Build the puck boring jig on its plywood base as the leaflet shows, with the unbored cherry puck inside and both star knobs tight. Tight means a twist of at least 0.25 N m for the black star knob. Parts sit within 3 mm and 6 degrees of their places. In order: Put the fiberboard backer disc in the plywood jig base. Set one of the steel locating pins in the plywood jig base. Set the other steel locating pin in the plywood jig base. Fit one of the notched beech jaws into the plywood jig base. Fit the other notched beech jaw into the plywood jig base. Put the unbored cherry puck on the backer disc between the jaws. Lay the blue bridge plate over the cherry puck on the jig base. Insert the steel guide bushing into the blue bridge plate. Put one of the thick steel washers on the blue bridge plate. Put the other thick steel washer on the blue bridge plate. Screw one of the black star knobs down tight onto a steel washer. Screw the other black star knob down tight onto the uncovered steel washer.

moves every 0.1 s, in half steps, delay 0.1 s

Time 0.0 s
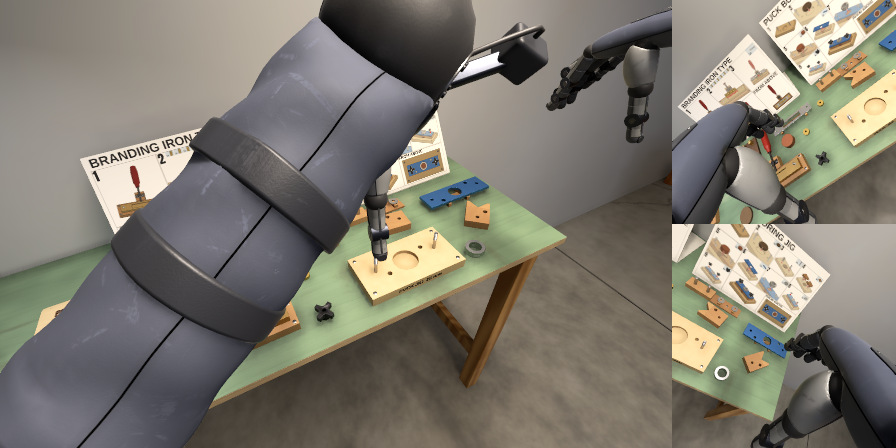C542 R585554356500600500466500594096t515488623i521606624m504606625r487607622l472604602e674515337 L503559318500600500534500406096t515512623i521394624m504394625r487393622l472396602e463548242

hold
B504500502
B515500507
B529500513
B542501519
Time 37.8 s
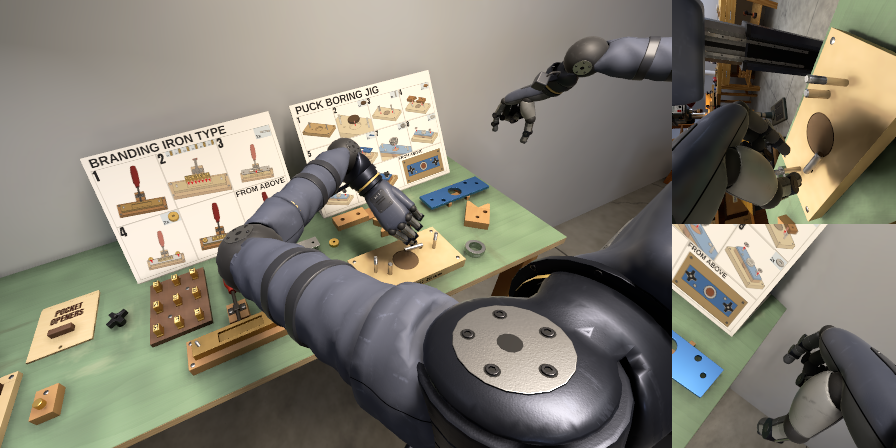C542 R605606446500600500448500585047t515505624i515589626m506544574r490540566l478539560e684554379 L531626376556581517470500596012t515472624i515435626m506457575r490459566l479461560e467580323

hold
hold
L499512499
L499526499e500504497
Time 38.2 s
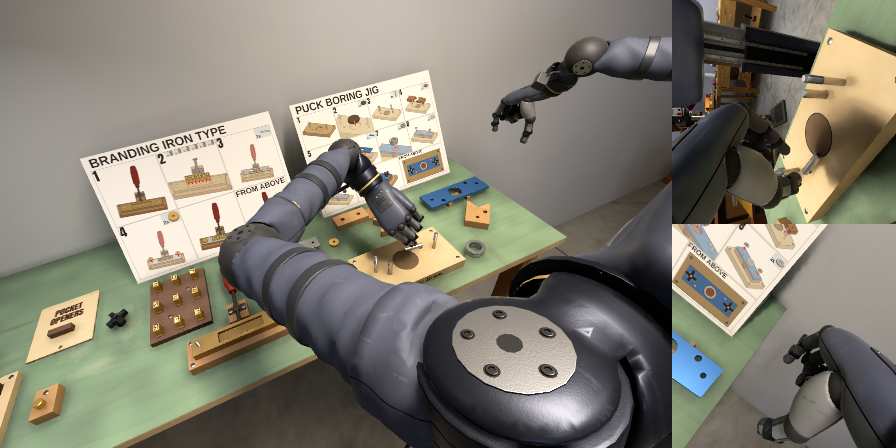C542 R605606446500600500448500585047t515505624i515589626m506544574r490540566l478539560e684554379 L531626376556581517471500596012t515472624i515435626m506457575r490459566l479461560e467580323

L500530500499498501500
L500526500t500497500i500504500
L500524500t500496500i500505500
L500520500i500505500
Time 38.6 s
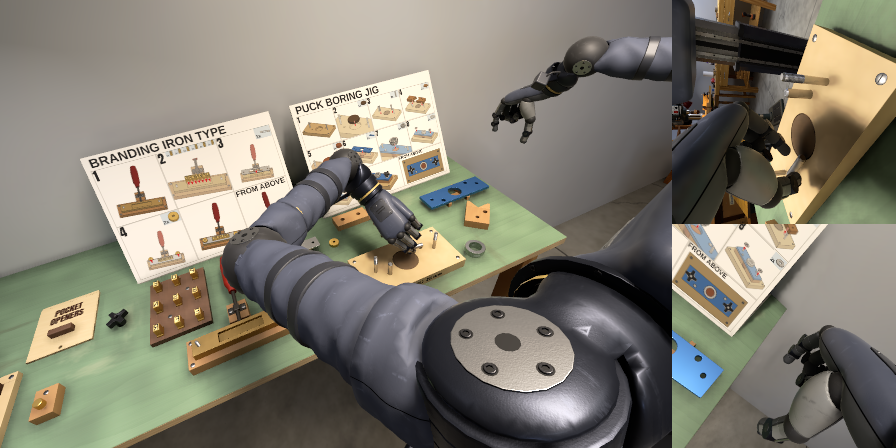C542 R605606446500600500448500585047t515505624i515589626m506544574r490540566l478539560e684554379 L530633376556581517471501596010t515471624i515436626m506457575r490459566l479461560e468582323

L500512500t500497500i500506500
Lt500497500i501506500
Li501506500
Lt500497500i501507499
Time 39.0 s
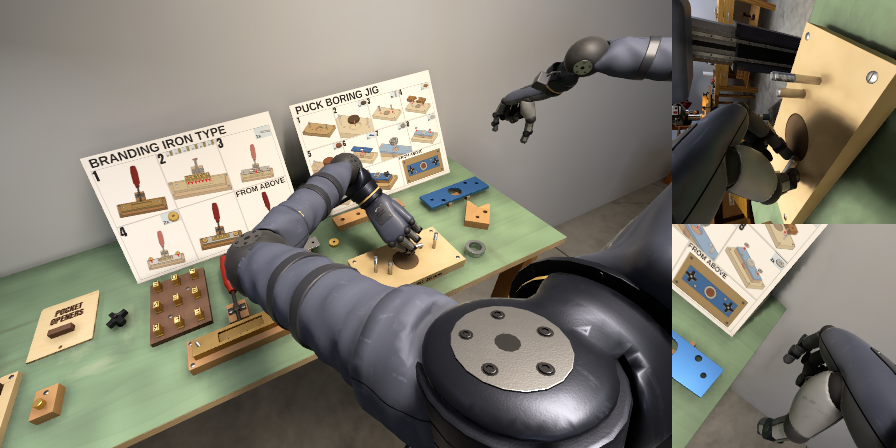C542 R605606446500600500448500585047t515505624i515589626m506544574r490540566l478539560e684554379 L531634376556581517471501596003t515467624i516442626m506457574r490459566l479461560e468583323

Lt500497500i501507499
Lt500497500
Lt500501500i501504499
Lt501495498i502508497m500500499l500500499
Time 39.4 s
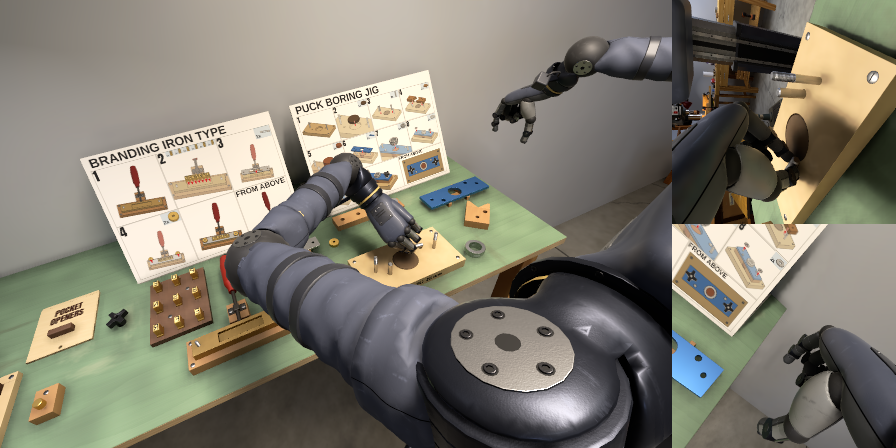C542 R605606446500600500448500585047t515505624i515589626m506544574r490540566l478539560e684554379 L531634376556581517471501596000t515465624i516445626m506457574r490459566l479461560e468583323

Lt501489497i502513495m500500497r500500497l500500497
Lt502486495i503516493
L499502501i503515494m500500497
L500492500500498503500m500500497r499500497l501499498
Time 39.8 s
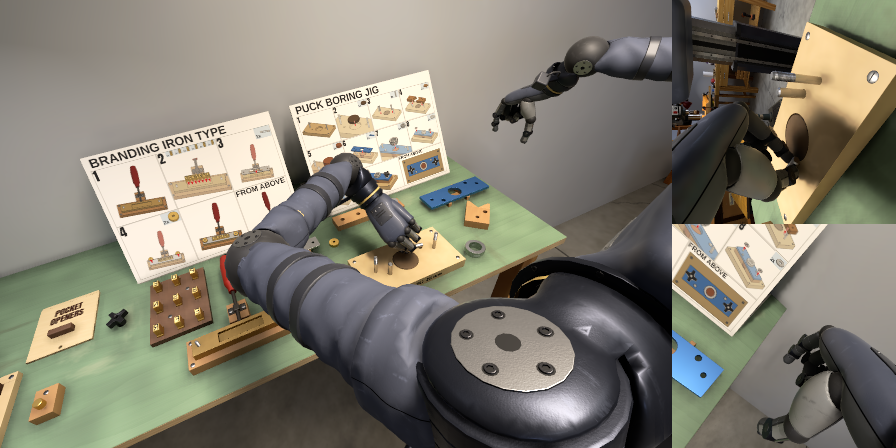C542 R605606446500600500448500585047t515505624i515589626m506544574r490540566l478539560e684554379 L531634376556581517471501596000t515464624i516446626m506457572r491459563l479461557e468583323

L500484500499494504500m500500497l501499498
L500484500496488510500t502491497i501512495m500500497r500500497l501499498
L501488499495480514500t501498500i499504499m500500497r500499497l500500498
L503490500494474519500t502496499i500506498m500500497l500500498
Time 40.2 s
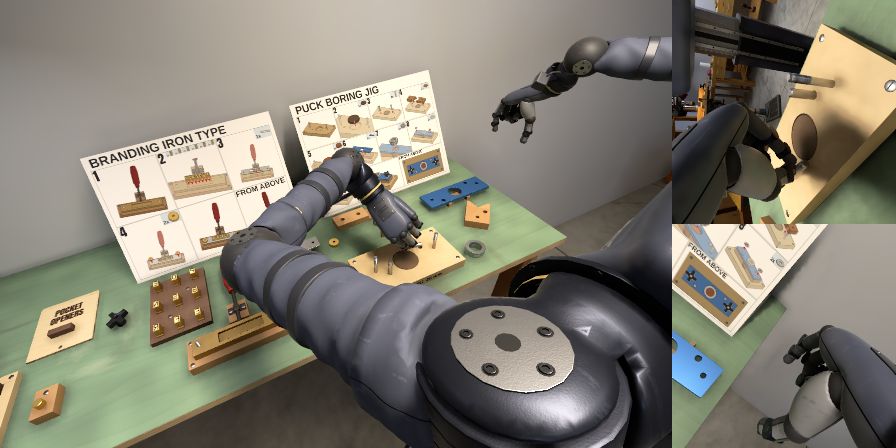C542 R605606446500600500448500585047t515505624i515589626m506544574r490540566l478539560e684554379 L531632376550584519465501594000t514460622i518451624m506456568r490459560l479460555e467582323

L504492498491474522500t501500502i499499501m500500507r500501506l500501505
L503494500493482513500e494482500
Lt501498501
Lt501496501
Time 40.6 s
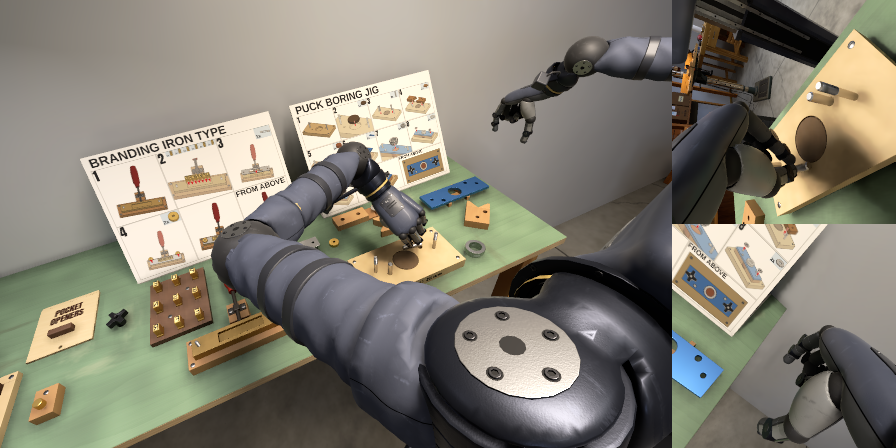C542 R605606446500600500448500585047t515505624i515589626m506544574r490540566l478539560e684554379 L531631376537590521450500587000t514461624i517449626m506457574r490460565l479461558e466578322

Lt501498499i500504499
L500500500500504497500t502500499i500501499
L499500501500508494500t501505499i499495500
L497502503501512490500t501508500i498487501
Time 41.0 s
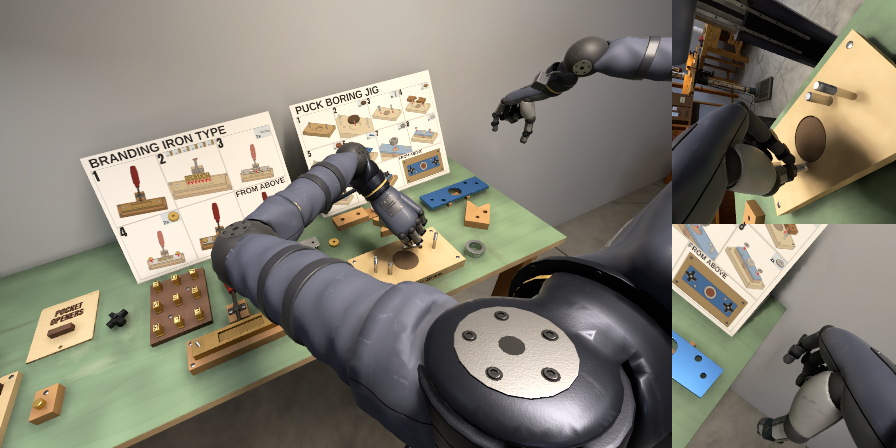C542 R605606446500600500448500585047t515505624i515589626m506544574r490540566l478539560e684554379 L531631376539590520452501588000t514461624i517449625m506456575r490460566l479461559e466578322

L496502504501518484500t501508500i499488500
L496504504501522482500i499492500
L497504506499522483500
L499502504499516486500
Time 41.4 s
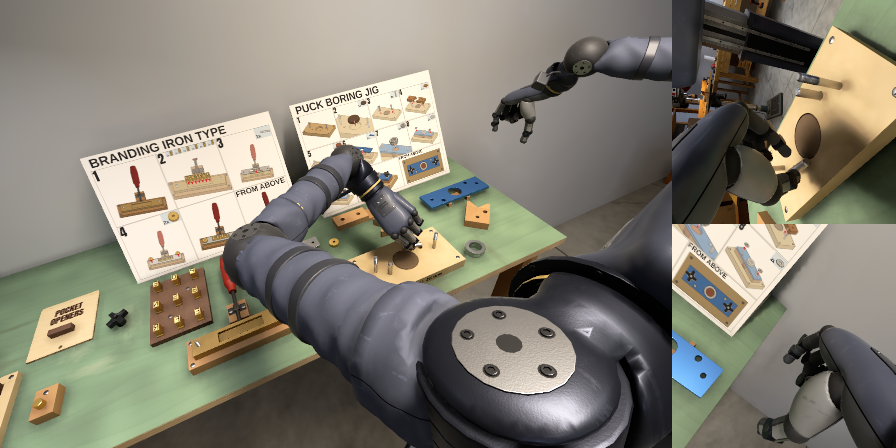C542 R605606446500600500448500585047t515505624i515589626m506544574r490540566l478539560e684554379 L530631377552584515465505593007t515469624i516437625m506456575r490460566l479461559e468581324

L500502503498512490500
L499500501500508494500
hold
L499500499500500500500
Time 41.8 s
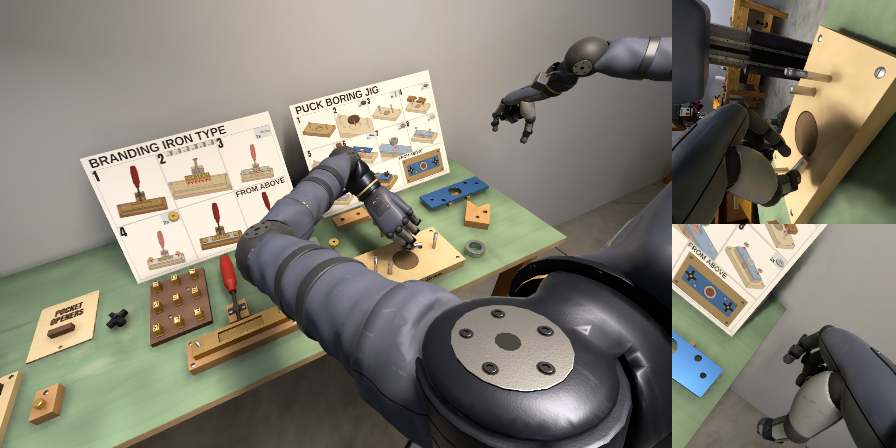C542 R605606446500600500448500585047t515505624i515589626m506544574r490540566l478539560e684554379 L530631378558581510473508596008t515470624i515437625m506456575r490460566l479461559e471582326

hold
hold
L500506500503506500500
L500516500507516501500
L501520501509516503500
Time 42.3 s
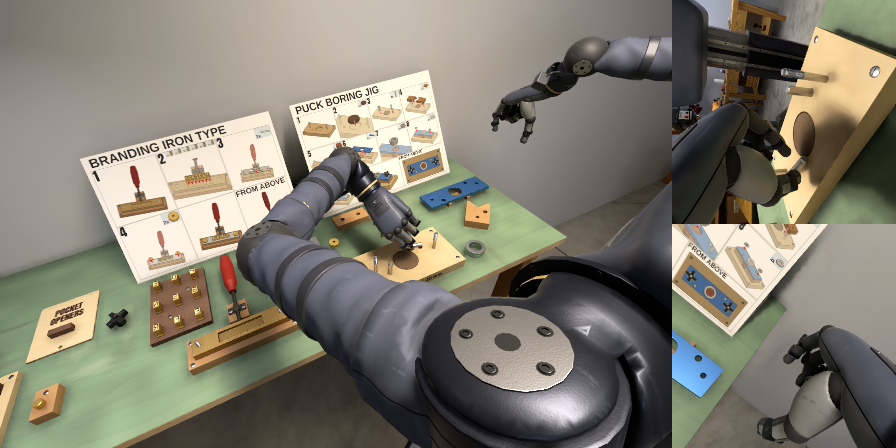C542 R605606446500600500448500585047t515505624i515589626m506544574r490540566l478539560e684554379 L530632377558581509476506597008t515470624i515437625m506456575r490460566l479461559e472583326

L501516501
L500510500
L499508499
L499508499
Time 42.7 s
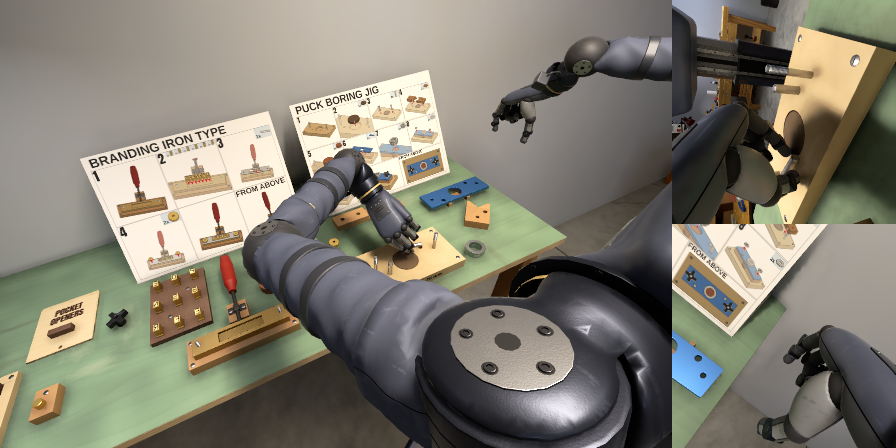C542 R605606446500600500448500585047t515505624i515589626m506544574r490540566l478539560e684554379 L530634378558581509481503598008t514469624i515437625m506456575r490460566l479461559e473583327

L500508500t502501501i500499500
hold
Lt503502501i500499500
Lt503500501i500501500
L501506499t502496500i500504500
L501504499
L500502500t502495500i501505500
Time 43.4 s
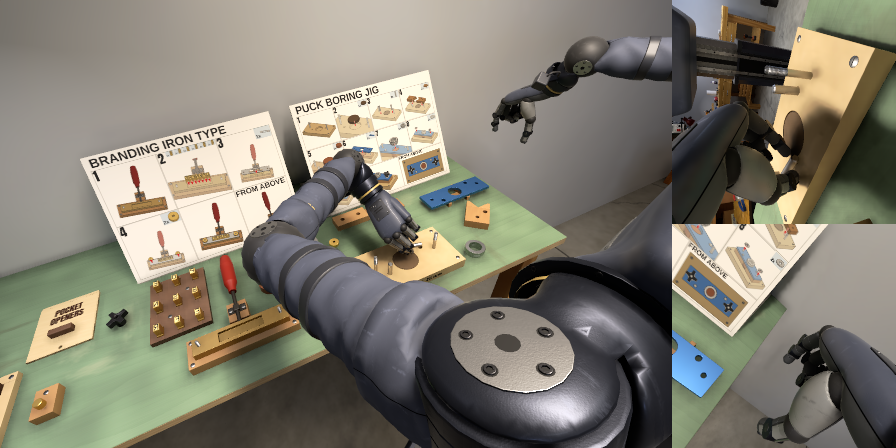C542 R605606446500600500448500585047t515505624i515589626m506544574r490540566l478539560e684554379 L530634378558581509481503598007t513469624i515437626m506456575r490460566l479461559e473583327

Lt502495500i501506500
Lt502495500i501506500
Lt501495500i501507500
L500504500t501497500i501508499
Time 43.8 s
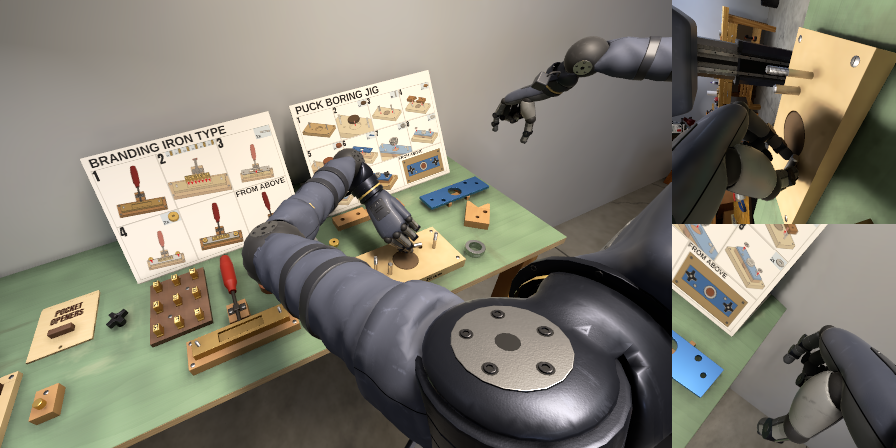C542 R605606446500600500448500585047t515505624i515589626m506544574r490540566l478539560e684554379 L530634378558581509481503598000t514464624i516442626m506456575r490460566l479461559e473583327

Lt501496499i501506498m500500499
Lt502492497i502510496m500500497r500499498l500500498
Lt502491497i502510496r500500497
Lt502489497i502512496m500500497l501500497
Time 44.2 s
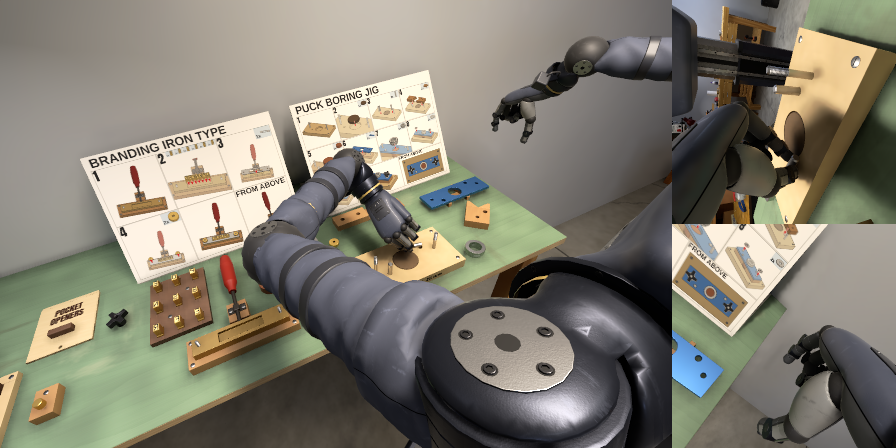C542 R605606446500600500448500585047t515505624i515589626m506544574r490540566l478539560e684554379 L530634377558581508481503598000t514463625i516443626m506456574r490460565l479461559e473583327

Lm500500497r500500497
Lt502490497m500500497r500500497l501499498
Lm500500497l500500498
L500504500500494500500m500500497r500500497l500500498e494496497
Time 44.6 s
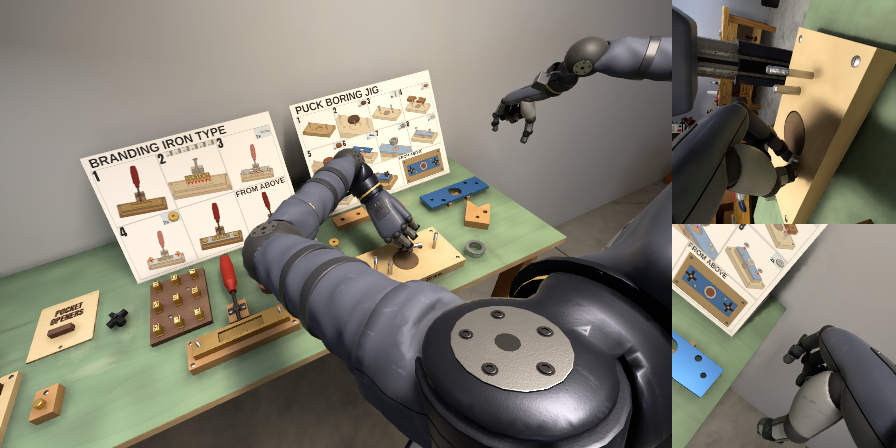C542 R605606446500600500448500585047t515505624i515589626m506544574r490540566l478539560e684554379 L530634378558581508481503598000t514462625i516444626m506456570r490460562l479460556e473583327

L500502500500486500500
L499502499500476500500m500500497r500499497l500499498
L499502499500468500500
L499502499500464500500m500500497l500499498
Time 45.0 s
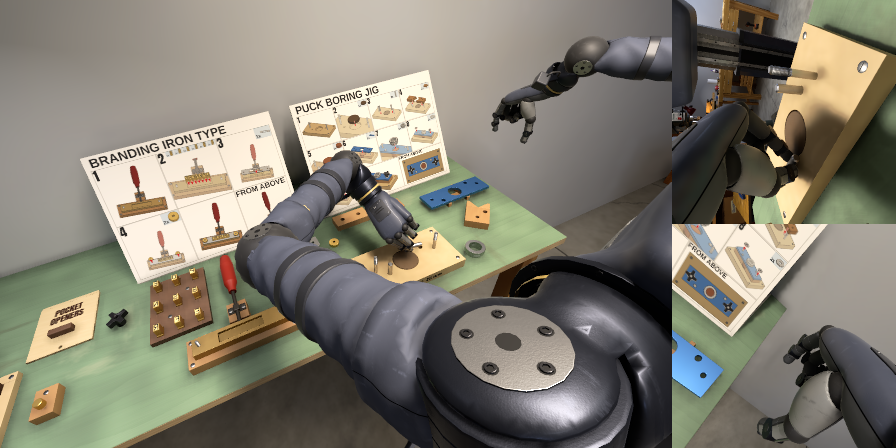C542 R605606446500600500448500585047t515505624i515589626m506544574r490540566l478539560e684554379 L530634378557581514472503596000t514462624i516444626m506456567r490460559l479460554e471583325

L501502499500462500500r499499499
L501502501500462500500e469504460
L503502503500462500500m500499498r499499499l500499499
L501502501500462500500
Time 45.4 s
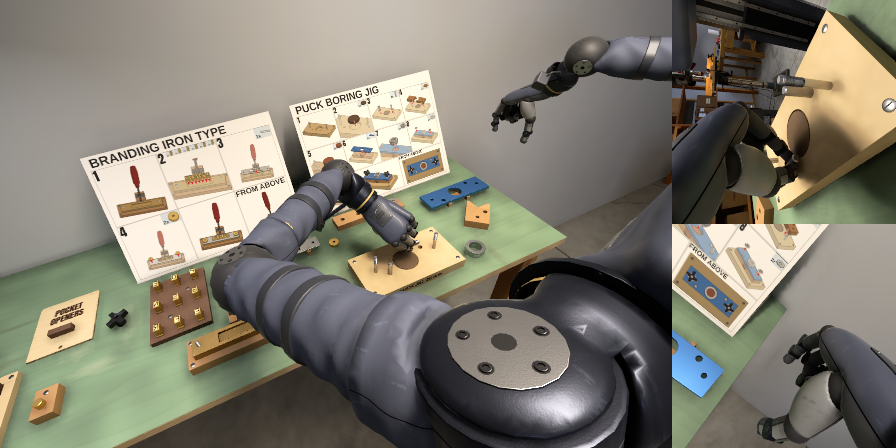C542 R605606446500600500448500585047t515505624i515589626m506544574r490540566l478539560e684554379 L530634378551581529448503585000t514462624i516444626m506456564r490459557l478459552e464585317

L503502500500462500500
L501502499501462499500r500498499
L500502500501462499500e477500463
L500502500500462500500
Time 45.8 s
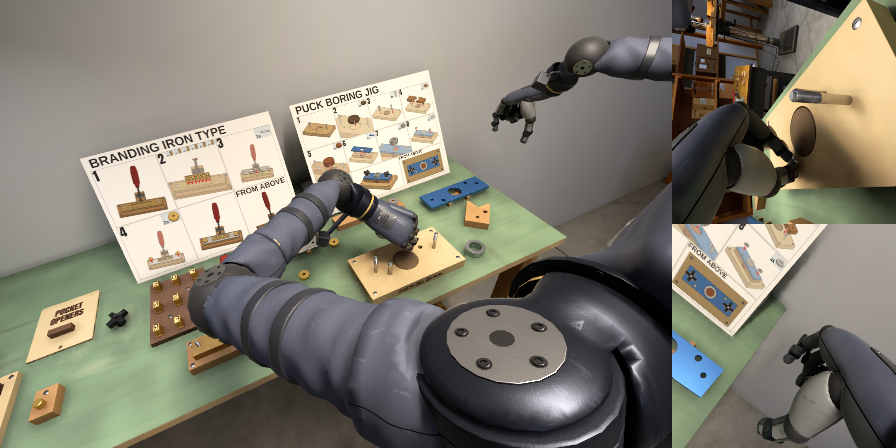C542 R605606446500600500448500585047t515505624i515589626m506544574r490540566l478539560e684554379 L530634378541581541426503568000t514462624i516444626m506455563r490458556l478458551e459586309

L501502501500462500500
L503502500500462500500
L501502501500462500500e485488478
L501504501500462500500
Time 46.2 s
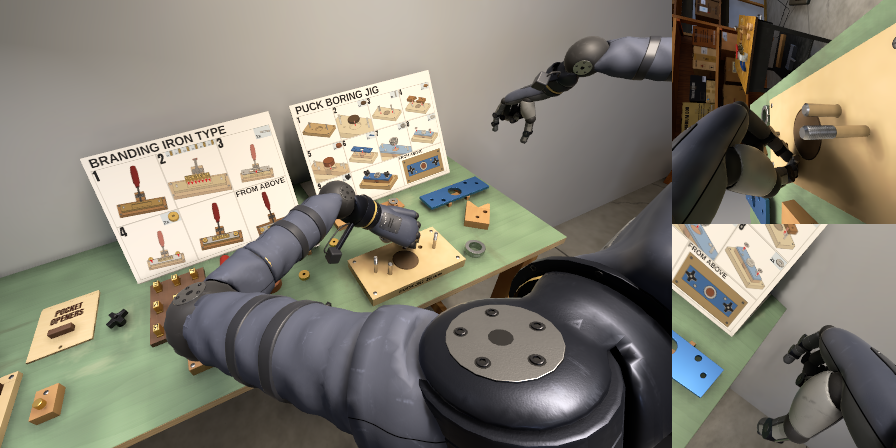C542 R605606446500600500448500585047t515505624i515589626m506544574r490540566l478539560e684554379 L530634379528581551410503544000t514462624i516444626m506455563r490457556l478458551e455585302

L501504501500464500500
L501504501500464500500
L502504504500462500500
L502504504500462500500
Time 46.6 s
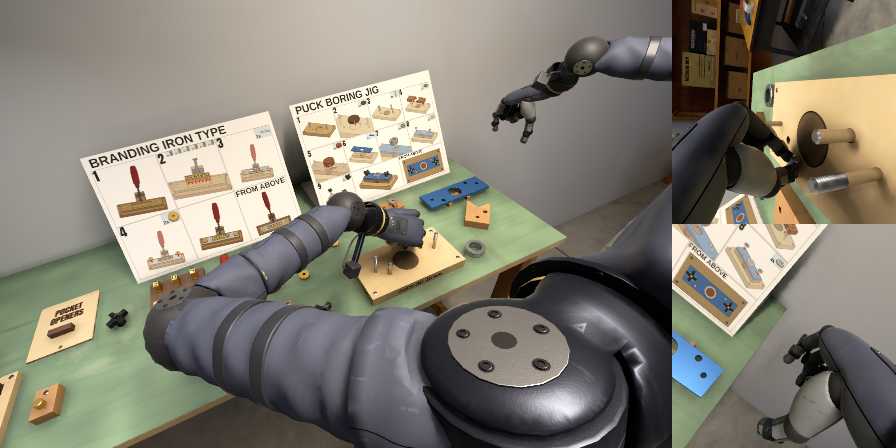C542 R605606446500600500448500585047t515505624i515589626m506544574r490540566l478539560e684554379 L530634379513581557402502519000t514463625i516444626m506455562r490457556l478458551e452582298

L503504503500464500500
L503504503500464500500
L503504503500462500500
L502502504500462500500e511538494
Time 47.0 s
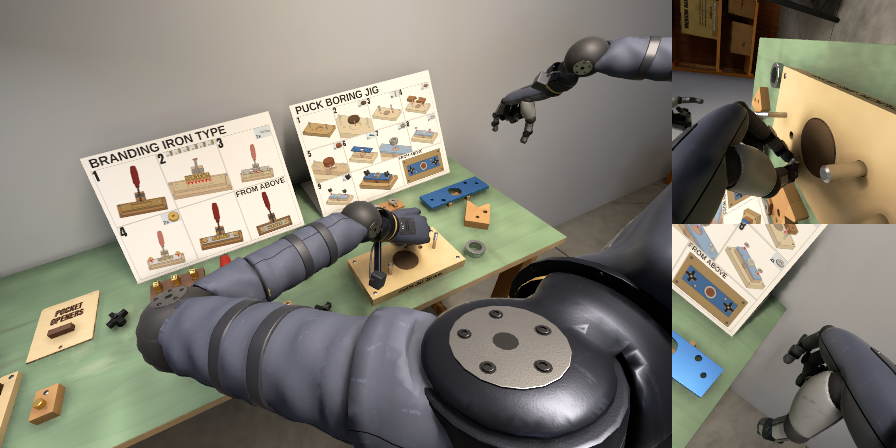C542 R605606446500600500448500585047t515505624i515589626m506544574r490540566l478539560e684554379 L530634380497581558400503492000t514463625i516445626m506455562r490457556l478458551e451581297

L500502506500462500500
L500502506501468501500
L502502504501474501500
L500502503500484500500
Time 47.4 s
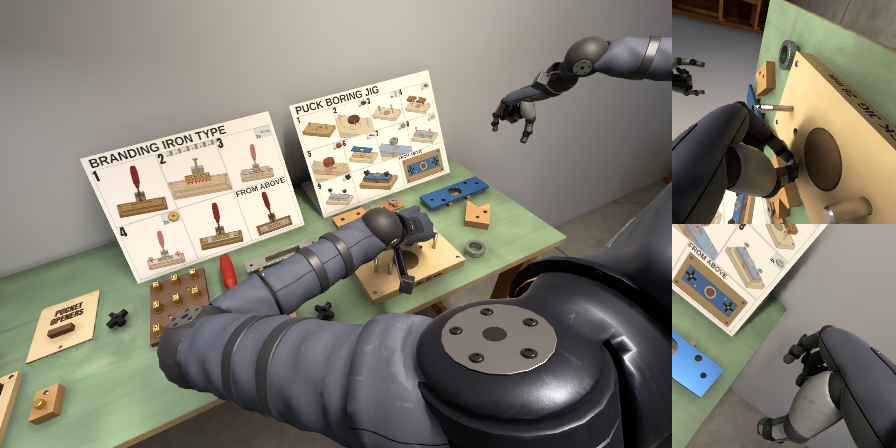C542 R605606446500600500448500585047t515505624i515589626m506544574r490540566l478539560e684554379 L530634381482581556406503466000t514463625i516445626m506455562r490457556l478458551e454590296

Lt502491497i501509497
Lt502490497m500500501
Li501510497
Lt502491497i501509497
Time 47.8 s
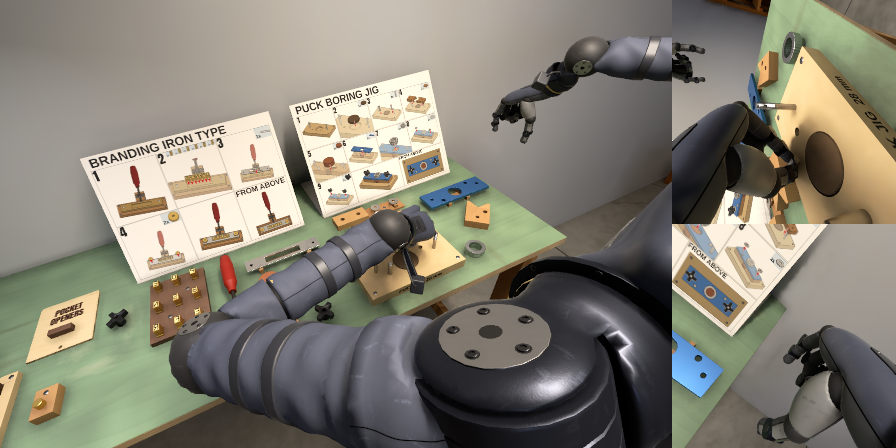C542 R605606446500600500448500585047t515505624i515589626m506544574r490540566l478539560e684554379 L530634381479581554409503460000t514463625i516445626m506455563r490457556l478458551e456593297

Lt501496499i501504499m500500499
Lt500501500i500499500m500500499
Lt500502500i500498500
Lt500503500i499497500
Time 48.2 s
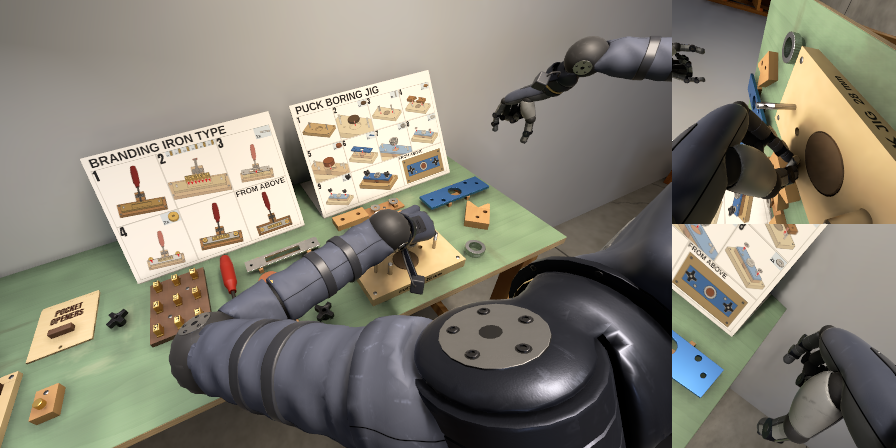C542 R605606446500600500448500585047t515505624i515589626m506544574r490540566l478539560e684554379 L530634381479581555409503460000t514464625i516444626m506455563r490457556l478458551e456593297

Lt500503500i499496500
Lt501508499i499489499m500500502r500501502l500501501
Lt501505500i499489499m500501507r500502506l501502505
Li499489499m500501505r500502504l500501504
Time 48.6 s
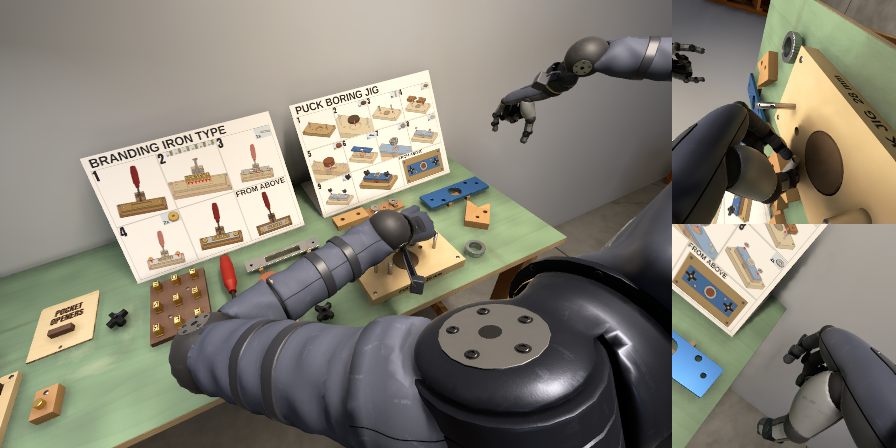C542 R605606446500600500448500585047t515505624i515589626m506544574r490540566l478539560e684554379 L530634381479581554409503460008t514469624i515438625m506455563r490457557l478459551e456593297

Li500498500m500501507r500503504l501502506
Lt502501500i500502500m500500505r500502504
L499498501t502502500m500500505
Lm500500502l500500502
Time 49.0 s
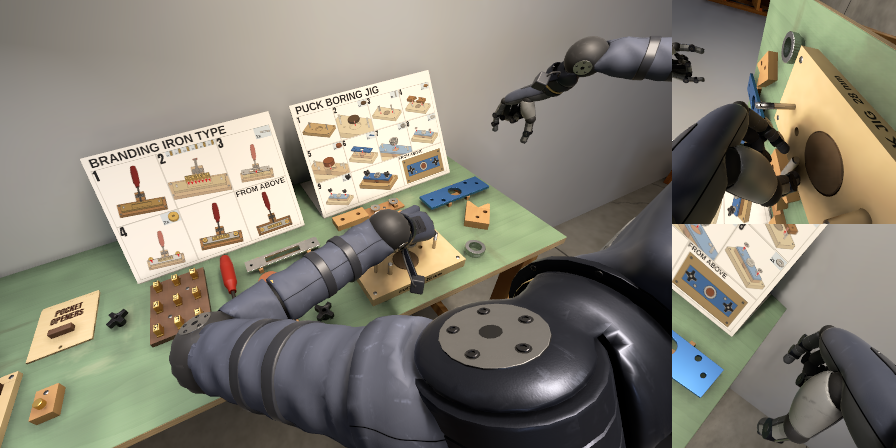C542 R605606446500600500448500585047t515505624i515589626m506544574r490540566l478539560e684554379 L530634381478581554409503460011t514471624i515433625m507456572r490461563l479461558e456593297

L499496501494500497500m500500502r500500502
L499494504486500495500
L497492509476502491500t501500500r500499501
L496494510470502488500t500499500r500499501
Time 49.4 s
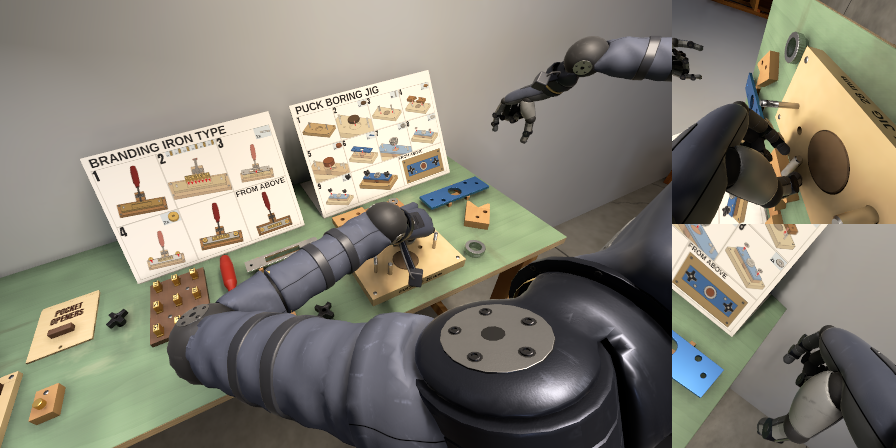C542 R605606446500600500448500585047t515505624i515589626m506544574r490540566l478539560e684554379 L530634381481585548408502460012t516472624i515435625m507456574r490461565l478461559e455591298

L495494512466502487500
L495494512464502486500t499499500
L495492512464502486500
L495494512466502487500
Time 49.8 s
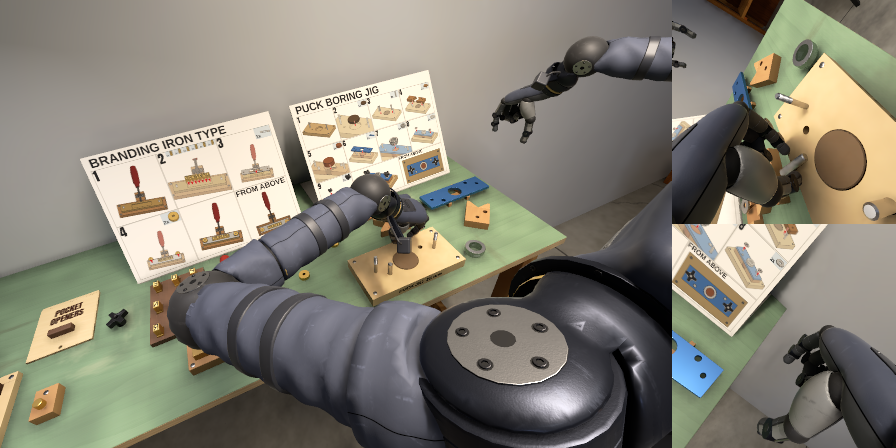C542 R605606446500600500448500585047t515505624i515589626m506544574r490540566l478539560e684554379 L529633383490596525408501461011t515471624i515435625m507456574r490460566l478461559e456583305

L496498513466502487500
L496500513464502486500
L496500513464502486500
L495500512466502487500
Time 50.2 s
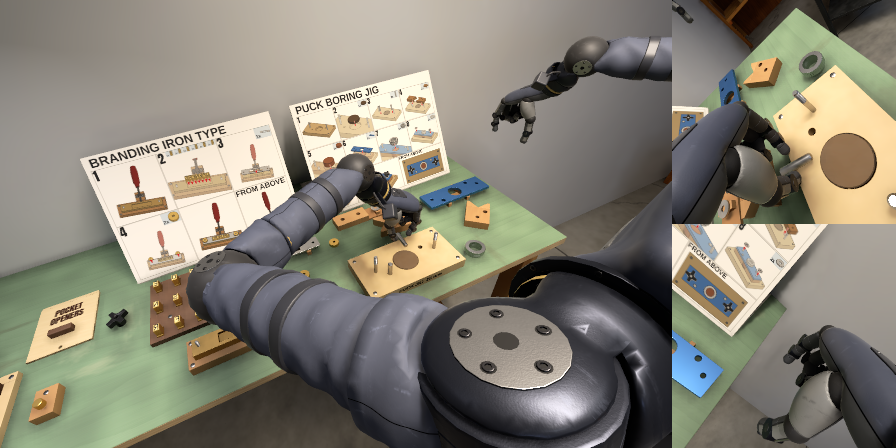C542 R605606446500600500448500585047t515505624i515589626m506544574r490540566l478539560e684554379 L528633385499600503408500462011t515471624i515435625m507456574r490460566l478461559e460582313

L495500512466502487500
L495500512466502487500
L496502513466502487500
L496502513466502487500
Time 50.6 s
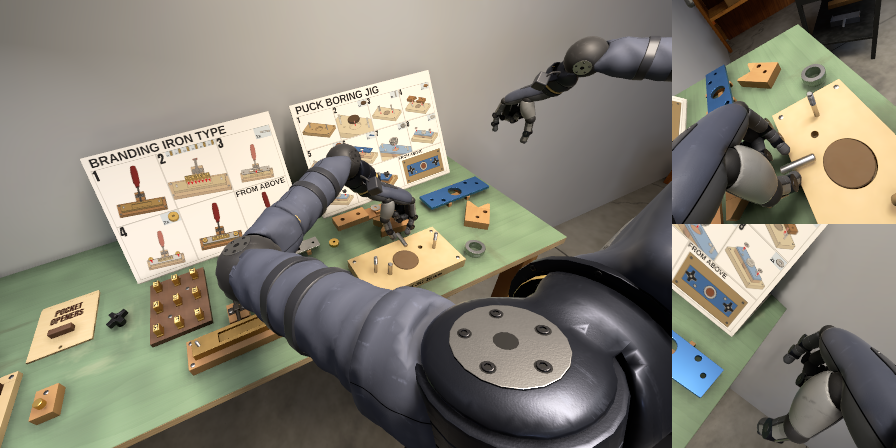C542 R605606446500600500448500585047t515505624i515589626m506544574r490540566l478539560e684554379 L528632386510596473407500464011t515471624i515435625m507456574r490460566l478461559e466583320

L495504512466502487500
L495504512464502489500
L496504510468502490500
L497502509476500491500
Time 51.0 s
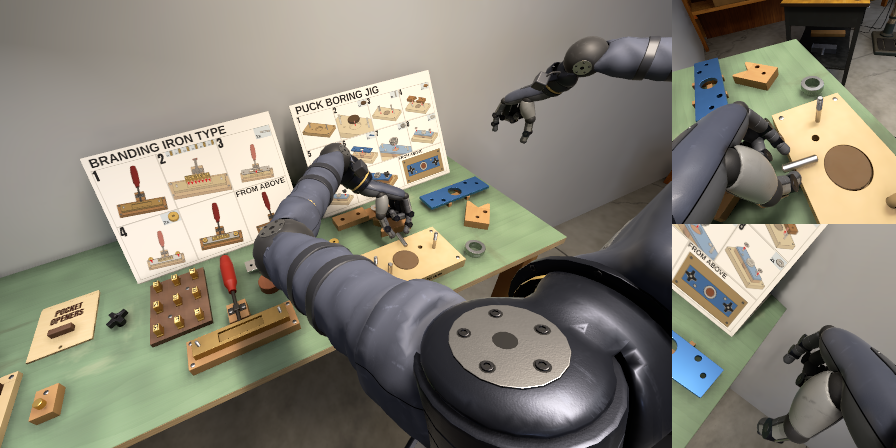C542 R605606446500600500448500585047t515505624i515589626m506544574r490540566l478539560e684554379 L527633388518584449406500465011t515471624i515435625m507456574r490460566l478461559e476585330

L499502504486500495500
hold
hold
hold
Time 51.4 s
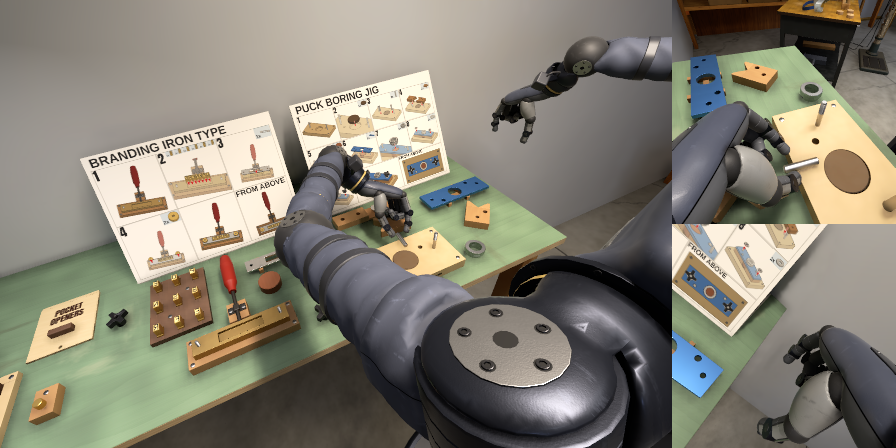C542 R605606446500600500448500585047t515505624i515589626m506544574r490540566l478539560e684554379 L527633389521579442406500466011t515471624i515435625m507456574r490460566l478461559e483585334

hold
L499504499
L499508499500502500500
L499510499
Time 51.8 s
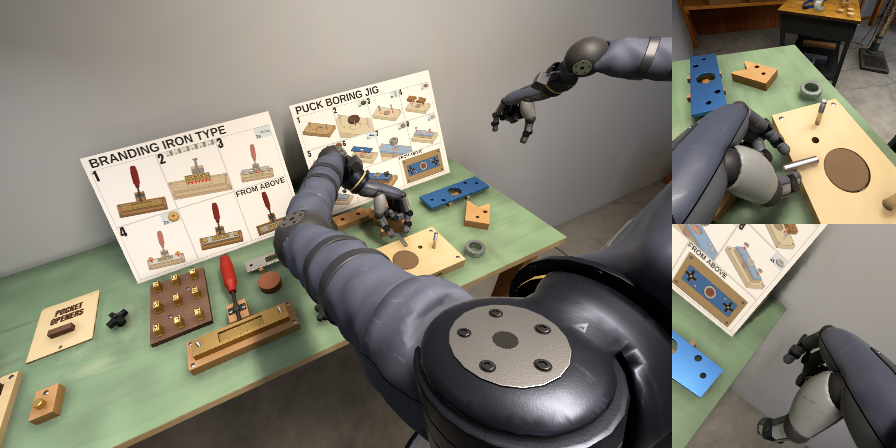C542 R605606446500600500448500585047t515505624i515589626m506544574r490540566l478539560e684554379 L527633388521579442406500466011t515471624i515435625m507456574r490460566l478461559e483585334

L500510500t500496500i500502500
L500508500i500503500
Lt500496500
Lt500496500i500503500
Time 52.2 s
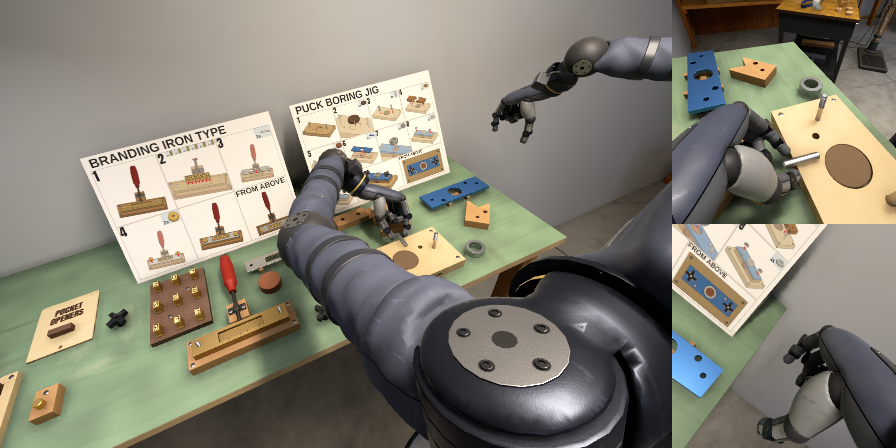C542 R605606446500600500448500585047t515505624i515589626m506544574r490540566l478539560e684554379 L527635388521579442406500466006t515468624i515436625m507456574r490460566l478461559e484586334

Lt500496500i500503500
Lt500496500i500503500
Lt500496500i500504500
Lt500496500
